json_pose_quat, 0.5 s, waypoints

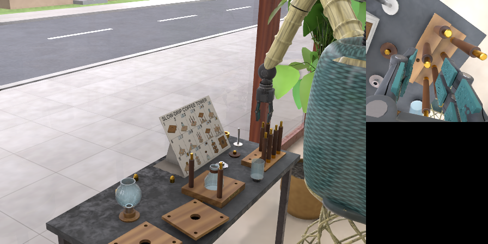R 544 -532 211, -1 0 -100, -98 -18 1, 42. Base. Camera -118 1305 919, 49 -79 -36, -85 -53 1
{"arm": {"position": [0.544, -0.532, 0.211], "rotation": [0.003, 0.769, -0.639, -0.002], "gripper": 0.042}, "base": [0.000, 0.000, 0.000]}

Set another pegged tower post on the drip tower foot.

{"arm": {"position": [0.543, -0.533, 0.138]}}
